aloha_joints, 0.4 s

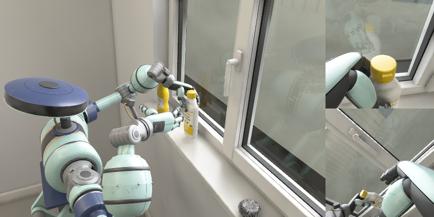R joints 77 86 -6 130 -70 68 -62, 327 -240 1396, 31 94 -16, 93 -33 -13, 96, tips 15 -12 123, 21 106 124, 4 106 125, -13 107 122. L joints 93 23 -52 99 65 -89 87, 568 -17 1241, 6 -60 -80, -100 -10 0, 40, tips 15 -19 124, 20 -73 125, 4 -74 126, -13 -73 122. Torso joints 368. Camera 2 -1002 1849, 35 81 -48, 92 -40 0
[1.630, 0.393, -0.907, 1.728, 1.141, -1.557, 1.520, 0.41, 0.015, -0.019, 0.124, 0.020, -0.073, 0.125, 0.004, -0.074, 0.126, -0.013, -0.073, 0.122, 1.347, 1.496, -0.107, 2.275, -1.223, 1.187, -1.087, 1.00, 0.015, -0.012, 0.123, 0.021, 0.106, 0.124, 0.004, 0.106, 0.125, -0.013, 0.107, 0.122, 0.368]

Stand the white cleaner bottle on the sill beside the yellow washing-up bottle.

[1.576, 0.606, -0.811, 1.833, 1.260, -1.571, 1.420, 0.26, 0.017, -0.043, 0.118, 0.020, -0.060, 0.123, 0.005, -0.065, 0.123, -0.012, -0.070, 0.121, 1.320, 1.528, -0.098, 2.279, -1.206, 1.154, -1.101, 1.00, 0.015, -0.012, 0.123, 0.021, 0.106, 0.124, 0.004, 0.106, 0.125, -0.013, 0.107, 0.122, 0.369]
